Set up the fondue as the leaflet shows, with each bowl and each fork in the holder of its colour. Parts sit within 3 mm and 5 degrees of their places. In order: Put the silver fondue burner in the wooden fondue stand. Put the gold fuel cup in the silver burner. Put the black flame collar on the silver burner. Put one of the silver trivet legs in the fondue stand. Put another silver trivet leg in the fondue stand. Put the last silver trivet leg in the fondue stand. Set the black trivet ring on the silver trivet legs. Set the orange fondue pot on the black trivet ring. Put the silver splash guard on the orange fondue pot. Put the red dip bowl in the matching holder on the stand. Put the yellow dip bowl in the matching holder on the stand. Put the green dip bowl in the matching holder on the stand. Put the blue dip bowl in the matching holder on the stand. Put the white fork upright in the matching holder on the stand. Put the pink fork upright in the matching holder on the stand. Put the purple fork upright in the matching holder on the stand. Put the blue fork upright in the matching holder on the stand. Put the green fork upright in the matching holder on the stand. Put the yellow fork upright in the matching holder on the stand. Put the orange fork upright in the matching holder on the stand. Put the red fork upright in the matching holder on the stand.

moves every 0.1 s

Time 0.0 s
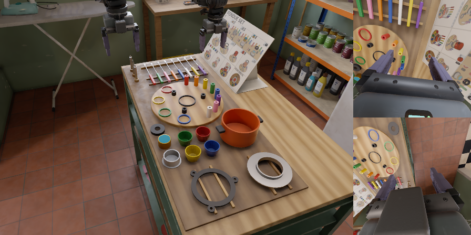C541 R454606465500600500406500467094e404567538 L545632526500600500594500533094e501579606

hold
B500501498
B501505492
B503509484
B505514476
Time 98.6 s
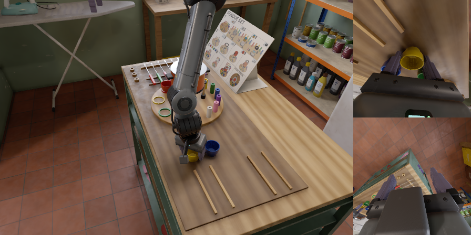C541 R403606585500600500505500600094e490567605 L518676403513595527410500543057e521541420

L500500500500500500493
hold
hold
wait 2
L500490500
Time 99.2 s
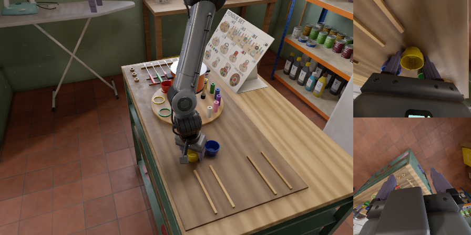C541 R403606585500600500505500600094e490567605 L518676403513595527410500543057e521541420

L499480501
L496475501500501500500
L491476507500503500500
L481476516500505500500
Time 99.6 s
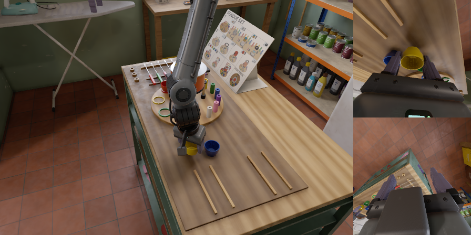C541 R403606585500600500505500600094e490567605 L516667405513596526411500545057e523529413

L472476525501508500500
L466476534501511500500
L465475540500513499500
L466475544500514500500
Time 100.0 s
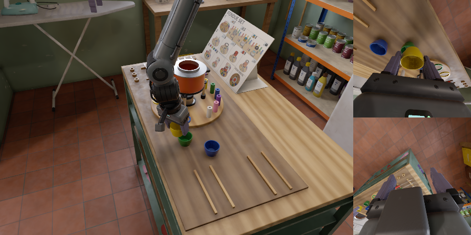C541 R403606585500600500505500600094e490567605 L502656419518596523419501559057e519519410

L468475546501514500500
L473475549501514499500
L475475550500515500500
L479476552500515500500
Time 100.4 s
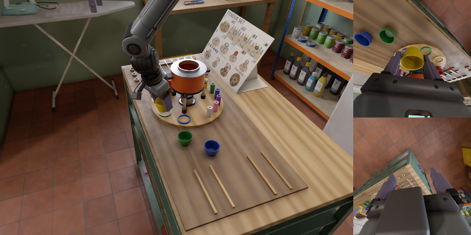C541 R403606585500600500505500600094e490567605 L491646437522596520432500573057e515518410

L483476554501514499500
L487476555501514499500
L491477555500514500500
L494481552500512500500e480520513
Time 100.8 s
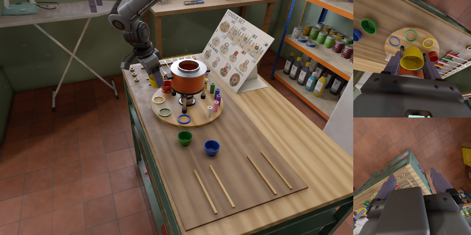C541 R403606585500600500505500600094e490567605 L484634464526596514452500588057e509525413

L497488547501511500500
L500499537500509500500
L502511528500506499500
L501527519500504499500
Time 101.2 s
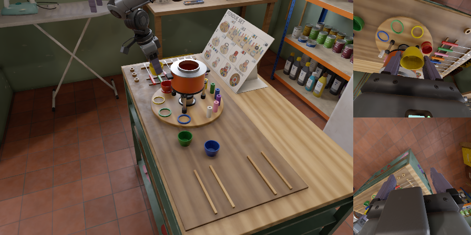C541 R403606585500600500505500600094e490567605 L483633481528595510464500593057e502535420

L501540511500502500500
L502550505500501500500
L501554501
L500548500
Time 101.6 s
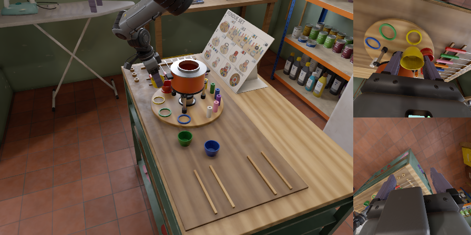C541 R403606585500600500505500600094e490567605 L483654484529595510467501594057e501546429

L500538500
L500526499500500501500
L500516499
hold
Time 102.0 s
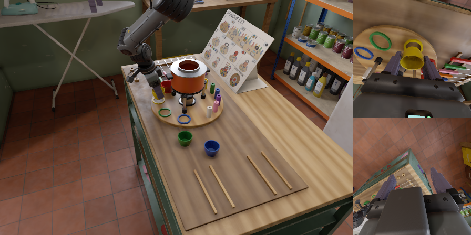C541 R403606585500600500505500600094e490567605 L484666484528595510467500594057e501552434

L499501500
hold
hold
L500505500
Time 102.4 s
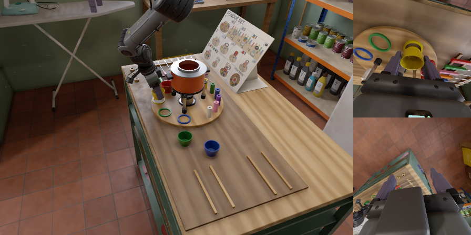C541 R403606585500600500505500600094e490567605 L483667484528595510466500594057e501552434

L500510501
L501511501
L501510500500500500510
L500506500
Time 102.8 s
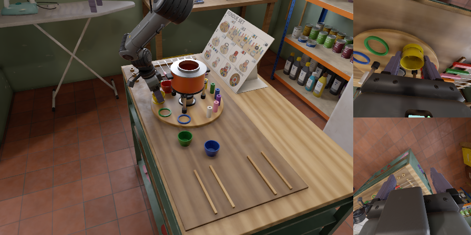C541 R403606585500600500505500600094e490567605 L484671484528595510467500594057e500554437

hold
hold
hold
hold
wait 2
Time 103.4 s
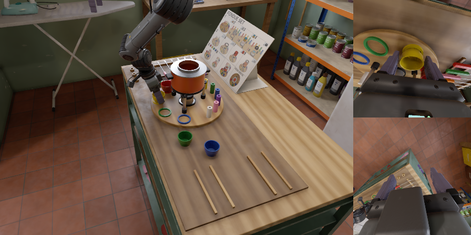C541 R403606585500600500505500600094e490567605 L483672484528595510467500594067e500554437

L497489499
L494479497
L494476494
L498477493500499500503
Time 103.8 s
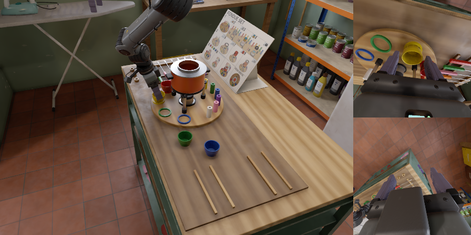C541 R402606585500600500505500600094e490567605 L482665483528595510467500594067e500551433

L504483485500497500500
L510490474500496500500
L517495463500494500500
L520498454500492500500
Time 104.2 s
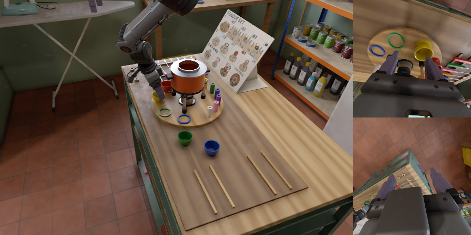C541 R403606585500600500505500600094e490567605 L484659474527596511462500593070e505543425

L523502448500490500500
L524504445500490500500
L525506444500490500500
L524507445500490500500
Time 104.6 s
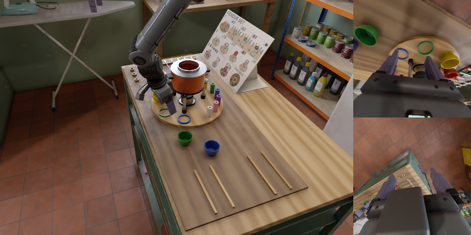C541 R403606585500600500505500600094e490567605 L496661448525596515447500585070e514532416

L524507447500491500500
L523507449500491500500
L520506456500492500500
L515505466500494500500
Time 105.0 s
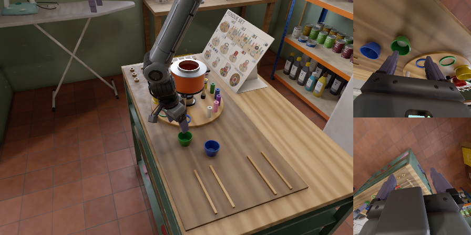C541 R403606585500600500505500600094e490567605 L506664426523595519436500577070e518528413

L510504477500496500500
L506502487
L502501494
hold
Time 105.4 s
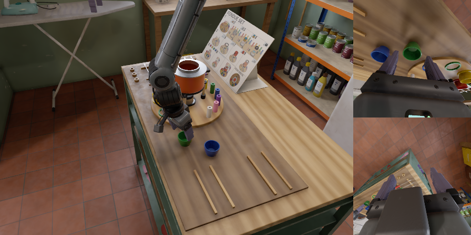C541 R403606585500600500505500600094e490567605 L509665419523595520433500575070e519528413

hold
hold
L502507503
L504515505
